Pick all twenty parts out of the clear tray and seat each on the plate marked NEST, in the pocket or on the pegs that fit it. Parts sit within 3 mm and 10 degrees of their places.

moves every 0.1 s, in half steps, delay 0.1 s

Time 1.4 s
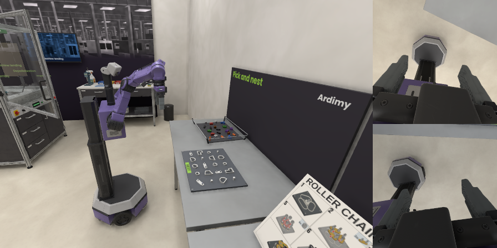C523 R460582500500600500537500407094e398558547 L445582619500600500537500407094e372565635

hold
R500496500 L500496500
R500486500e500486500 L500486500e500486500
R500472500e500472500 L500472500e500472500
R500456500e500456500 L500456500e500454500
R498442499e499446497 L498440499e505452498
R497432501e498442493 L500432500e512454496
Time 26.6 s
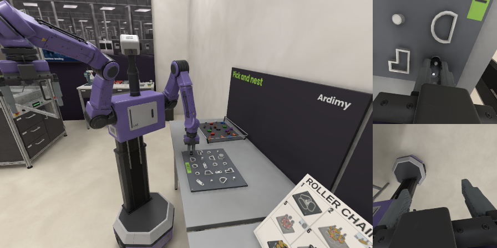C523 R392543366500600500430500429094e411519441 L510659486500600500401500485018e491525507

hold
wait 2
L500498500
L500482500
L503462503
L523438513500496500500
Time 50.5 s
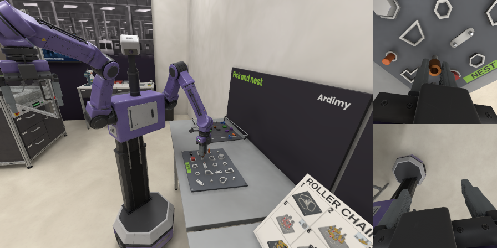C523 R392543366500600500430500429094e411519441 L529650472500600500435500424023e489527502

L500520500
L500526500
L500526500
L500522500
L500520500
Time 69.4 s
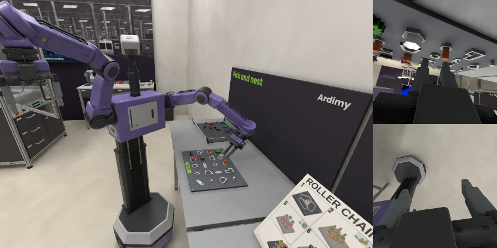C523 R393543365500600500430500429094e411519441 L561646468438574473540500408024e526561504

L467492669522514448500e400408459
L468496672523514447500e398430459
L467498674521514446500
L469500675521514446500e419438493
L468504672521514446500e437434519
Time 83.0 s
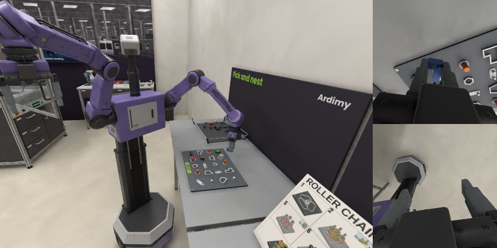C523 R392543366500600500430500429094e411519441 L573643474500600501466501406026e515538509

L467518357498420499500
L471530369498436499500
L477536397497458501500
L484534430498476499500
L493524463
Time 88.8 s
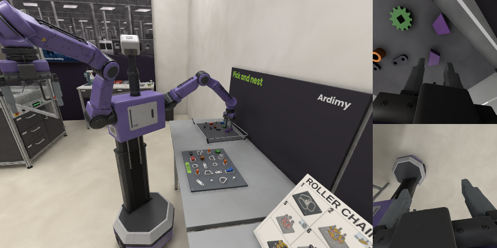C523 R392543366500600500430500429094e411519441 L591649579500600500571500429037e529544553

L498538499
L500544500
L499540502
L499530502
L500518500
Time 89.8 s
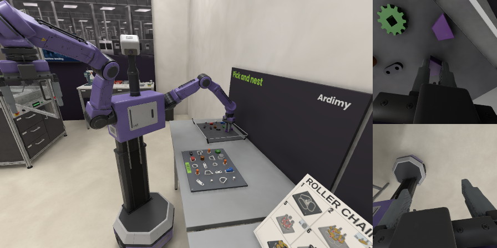C523 R392543366500600500430500429094e411519441 L591658578500600500571500430021e532549554

hold
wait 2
L500480500
L497460497500502500500
L492430482
L479416460500508500500
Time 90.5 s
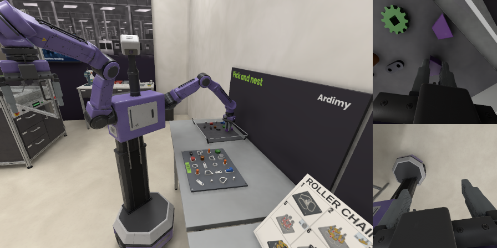C523 R393543366500600500430500429094e411519441 L591655578500600500571500430021e531548554

L466426422500524500500
L451450389500546500500
L441476368499568502500
L439492363499582502500
L438498365499590502500
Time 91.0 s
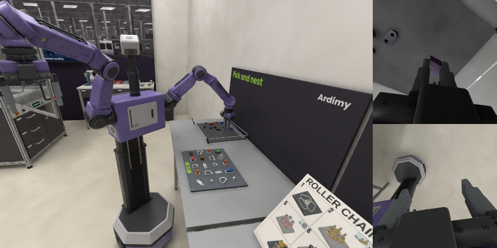C523 R392543365500600500430500429094e411519441 L583643560501600500551500414021e522535546

L438500365500594500500
L438500367500594500500
L438500365500594500500
L438500367499594502500
L440500366499594502500
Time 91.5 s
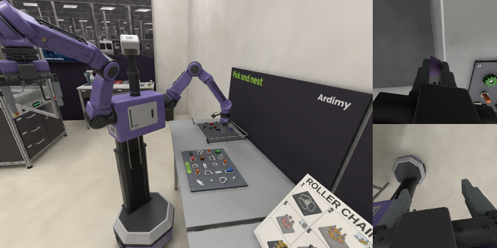C523 R392543366500600500430500429094e411519441 L571643533501600501488501401021e514527539

L440498367497594501500
L440498367497594501500
L440500367497594501500
L440500367500592500500
L440504367500592500500
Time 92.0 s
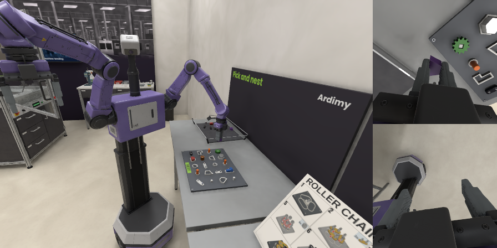C523 R392543366500600500430500429094e411519441 L558643506500600500429500430021e510525533

L440506367500590500500
L444518373497578501500
L448530384497562501500
L458536409497538501500
L471534435498520499500
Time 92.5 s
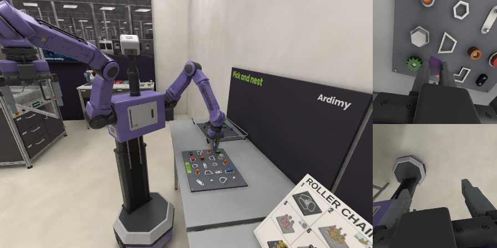C523 R392543365500600500430500429094e411519441 L547646481500600501402500478021e510527523

L484524464498508499500
hold
hold
hold
hold
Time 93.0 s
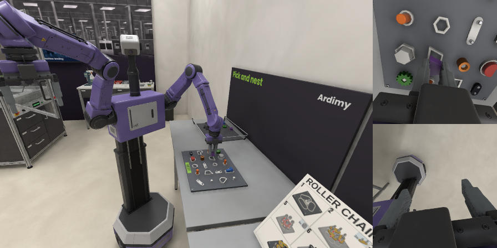C523 R392543366500600500430500429094e411519441 L544650474500600500401500484021e511531517

hold
L500514500
L502526501
L501536503
L502534501
L499528502
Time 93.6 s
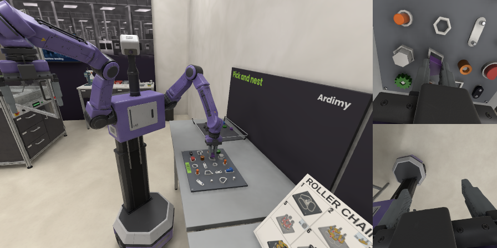C523 R392543366500600500430500429094e411519441 L544653474500600500401500484021e512532516

L500522500
hold
L500512500
hold
hold
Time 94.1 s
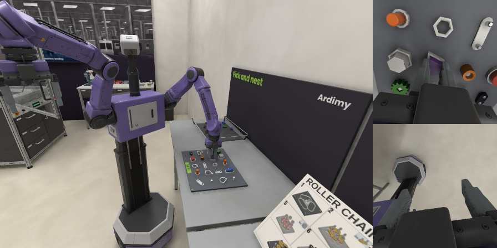C523 R392543365500600500430500429094e411519441 L544658474500600500401500484021e514535514

hold
L500502500500500500511
hold
hold
hold
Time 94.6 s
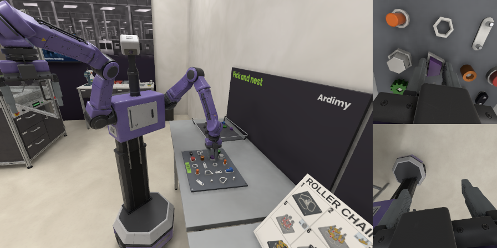C523 R392543365500600500430500429094e411519441 L544658474500600500401500484032e514535513

L500490500
L500472500
L505450515500498500500
L511432543500496500500
L520434583500486500500
L529452620500474500500
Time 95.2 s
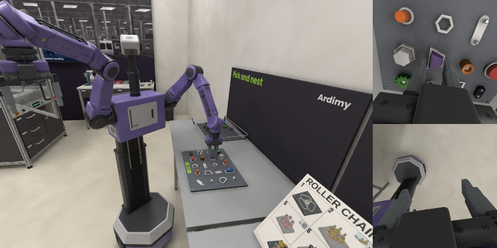C523 R392543365500600500430500429094e411519441 L544652476500600500401500483032e512531517

L537476645501460503500
L540492657501448503500
L542500660501442503500
L541502661502440501500
L540502663503438499500
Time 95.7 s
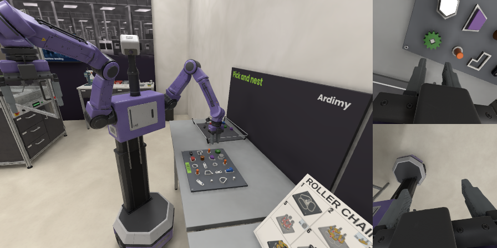C523 R392543366500600500430500429094e411519441 L552645503500600499409499458032e510525535

L540500663503438499500
L540500663503438499500
L542502664502438501500
L542502664502438501500e510510534
L542502664502438501500e518514515
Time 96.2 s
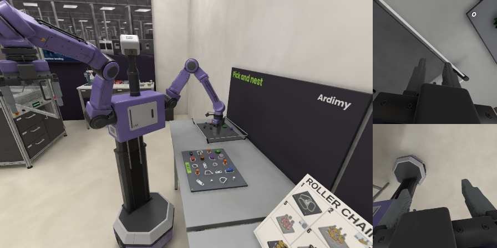C523 R392543366500600500430500429094e411519441 L560645536500600499435499424032e510524548

L542502664503440499500e525518501
L542502664503440499500e534526507
L540504659503444499500e539534515
L539510650503454499500e541542533
L534516629503468499500e535542541
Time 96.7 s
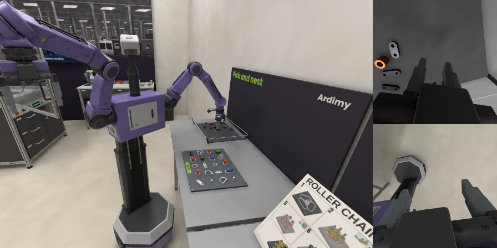C523 R392543365500600500430500429094e411519441 L568646568500600499472499404032e515529552

L525520597503482499500e527538540
L515516561
L507510531
hold
L501500503500500500500
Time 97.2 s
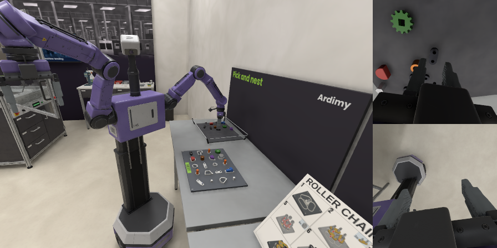C523 R393543366500600500430500429094e411519441 L573649587500600500487500401032e520535559

hold
hold
hold
L498514499
L498528499
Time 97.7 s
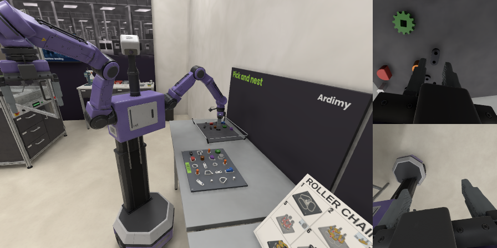C523 R392543366500600500430500429094e411519441 L573649588500600500487500401032e520536559

L498548499
L500556500500498500500
L500550500
L500538500
L500520500
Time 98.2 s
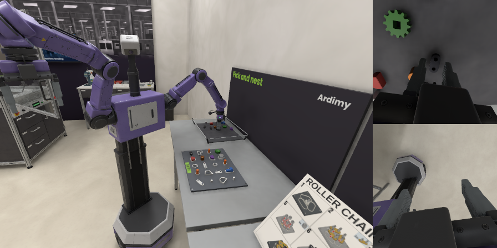C523 R392543366500600500430500429094e411519441 L573658588499600500487500401032e524540561

hold
hold
L500500500500500500468
hold
hold
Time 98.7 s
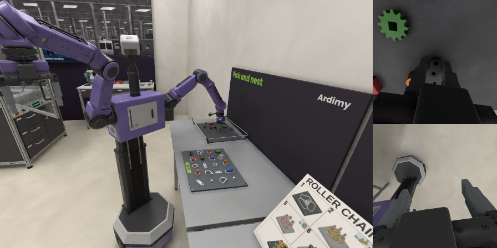C523 R392543366500600500430500429094e411519441 L573660588500600500487500401018e525542562

hold
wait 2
L500480500
L500458496
L496428477
L492412450
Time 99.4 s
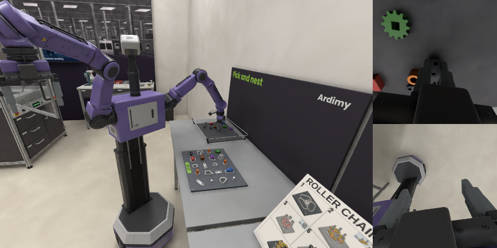C523 R393543366500600500430500429094e411519441 L573657588500600500487500401018e524541561

L483424404500498500500
L479450365500496500500
L473480337500494500500
L472494328499492502500
L472500327499490502500
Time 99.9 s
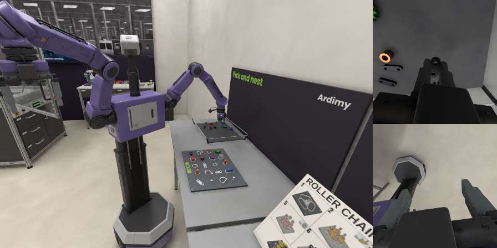C523 R392543365500600500430500429094e411519441 L570645565501600500490501401018e516529548

L472500328499488502500
L471500326499488502500
L469500325498488499500
L471500324498488499500
L471502326498488499500
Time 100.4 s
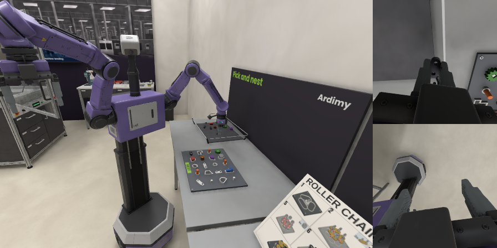C523 R392543366500600500430500429094e411519441 L564645531500600501498501400018e510526527

L472502327497490501500e460516403
L471502324497490501500e457520404
L471500324497490501500
L471500324497488501500
L471500324497488501500
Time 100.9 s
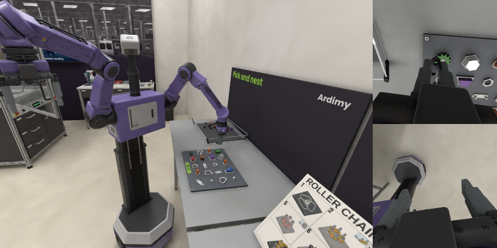C523 R392543366500600500430500429094e411519441 L558645496500600501505501400018e501529507

L471502324497488501500e477536442
L471504324500490500500e494536455
L472506327500490500500e509540465
L473516335498492499500e520548465
L476530351e525558463
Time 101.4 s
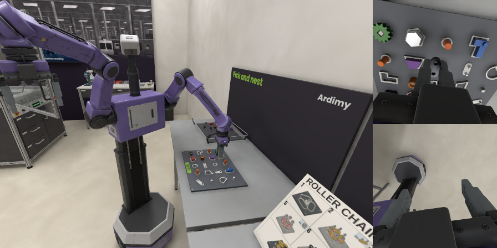C523 R392543365500600500430500429094e411519441 L552646461500600501513501401018e497537495

L482536386498496499500e527556470
L488536420e525546480
L495524457498498499500
hold
hold
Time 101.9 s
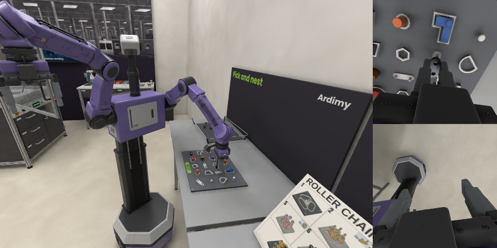C523 R393543365500600500430500429094e411519441 L549652441500600501515501401018e502547489

hold
L500500500
hold
L500506500
L500516500
L500526500
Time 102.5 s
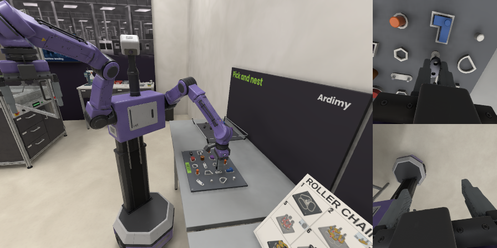C523 R392543365500600500430500429094e411519441 L549652441500600500516500401018e502547489

L500528500
L500526500
L500522500
L500516500
hold
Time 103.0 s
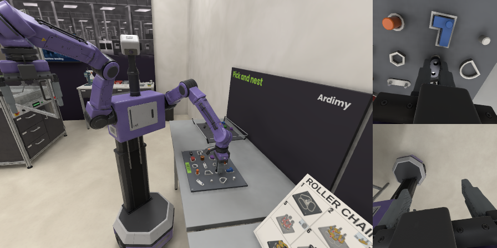C523 R392543365500600500430500429094e411519441 L549657441500600500515500401018e503550488

L500504500
hold
hold
L500502500500500500510
hold
hold
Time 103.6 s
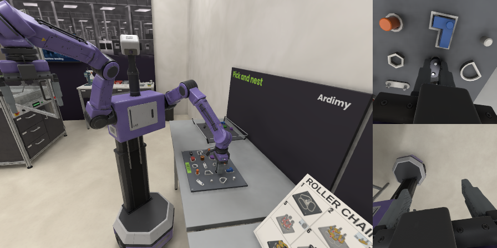C523 R392543366500600500430500429094e411519441 L549659441500600500515500401025e504551488

hold
L500488500
L500472500
L501448515
L502430539500502500500
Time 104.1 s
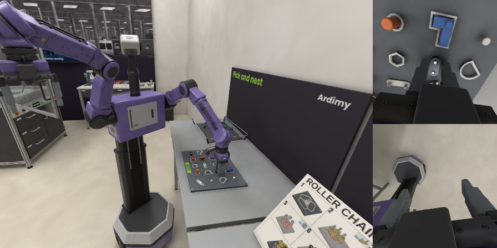C523 R392543365500600500430500429094e411519441 L549657441500600500515500401028e503550488

L504428579500508500500
L504446617500520500500
L505472648499532502497
L507490661501546503500
L507498666502554501500
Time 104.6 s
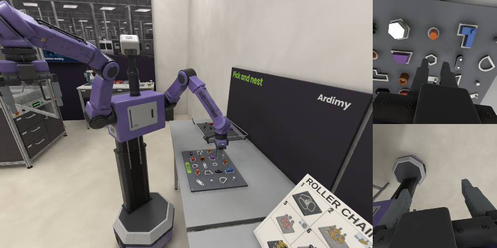C523 R392543365500600500430500429094e411519441 L550646460501600499504499400025e502536499

L507500666502560501500
L507500666502562501500
L506500667502562501500
L506502667502562501500
L506502667500562500500
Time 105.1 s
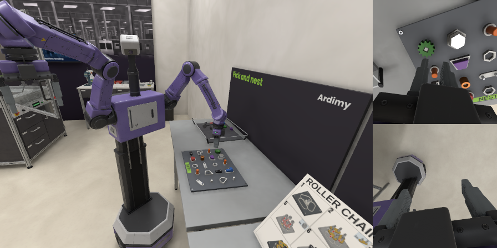C523 R392543365500600500430500429094e411519441 L552645493500600499464500407025e507526521

L506502667502562501500
L507502666502562501500
L507502666503562499500
L507502666503562499500e484500603
L506502667503562499500e480498569
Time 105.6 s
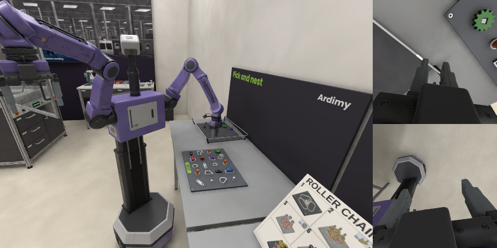C523 R392543366500600500430500429094e411519441 L554645526500600499428499431025e509523547

L506502667502562501500e483496534
L506500667502562501500e490496515
L508500668503562499500e498502510
L510500669503562499500e506508517
L509502671503560499500e512516524
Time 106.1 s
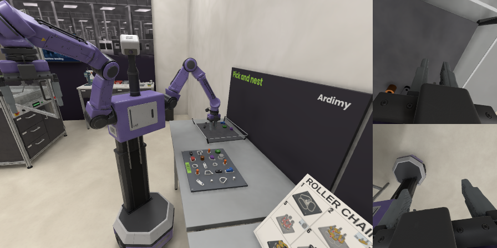C523 R392543365500600500430500429094e411519441 L555646559500600499406499467025e506523557

L509506666503552499500e521522529
L508512657503540499500e529528530
L507516633503526499500e533532526
L505518603503514499500e532530517
L502514567e525522507
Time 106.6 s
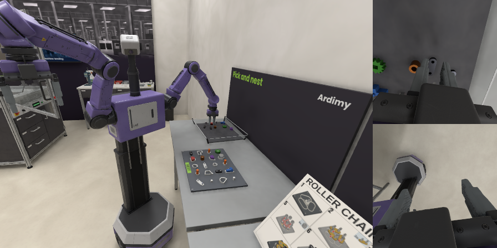C523 R392543366500600500430500429094e411519441 L557648590500600499400500497025e510528564

L502508535
hold
hold
L499498502500502500500
hold
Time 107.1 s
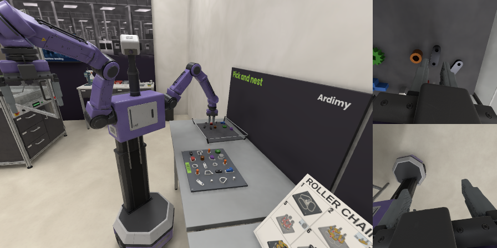C523 R392543366500600500430500429094e411519441 L557649596500600500400500499025e513531565

hold
L500514500e513508494
L501530498e524518492
L499548497e535528492
L500558500e538534495
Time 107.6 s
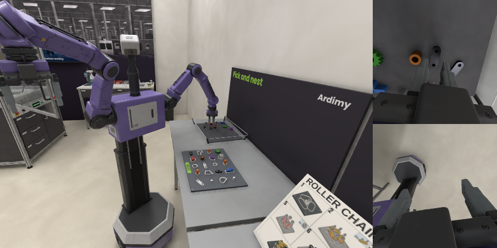C523 R392543366500600500430500429094e411519441 L557652596500600500400500500025e514532564

L499552502e534532496
L499538502e525524497
L500520500
hold
hold
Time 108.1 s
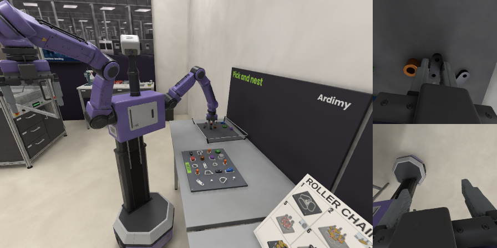C523 R393543366500600500430500429094e411519441 L557660596500600500400500500025e520537563

L498500499500500500475
hold
L500500500
hold
hold
hold
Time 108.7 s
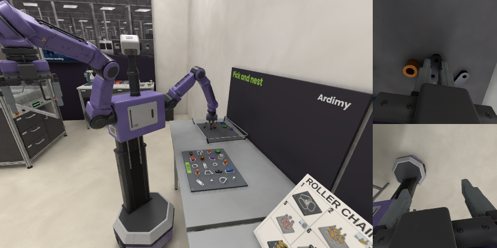C523 R392543366500600500430500429094e411519441 L557660596500600500400500500018e520537563

L500480500e497490486
L499460497e493478469
L499430480e480458447
L499414452
L497426409500498500500
L495450369
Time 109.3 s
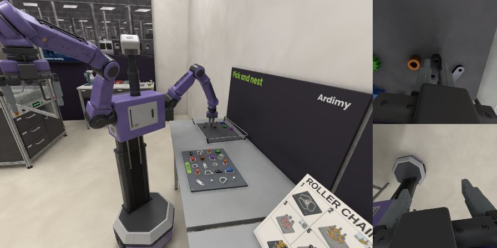C523 R393543366500600500430500429094e411519441 L557652594500600500400500500018e518532557

L489478344500496500500
L489492333499496502500
L486498330499494502500e467484395
L482500330499494502500e465490396
L478500329497494501500e458494398
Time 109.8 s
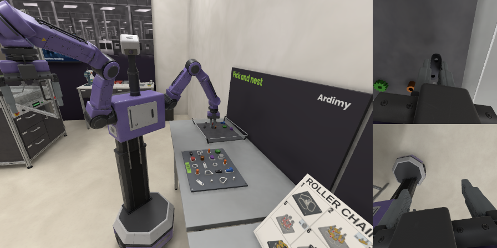C523 R393543366500600500430500429094e411519441 L556645564500600501400500497018e511525537

L475500330497494501500
L474500329497494501500
L471500330498494499500
L468502331498494499500
L466500331498494499500
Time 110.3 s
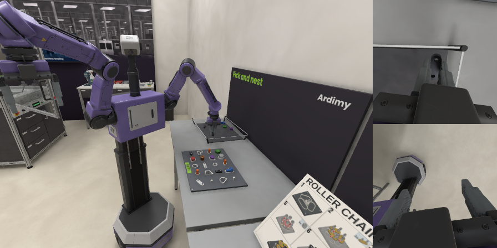C523 R392543365500600500430500429094e411519441 L551645530500600501400500493018e501524517

L464500332497494501500
L462500331497494501500e448514439
L459500332499494502500e464510460
L458500332499494502500e481508478
L455502333497494501500e496508488
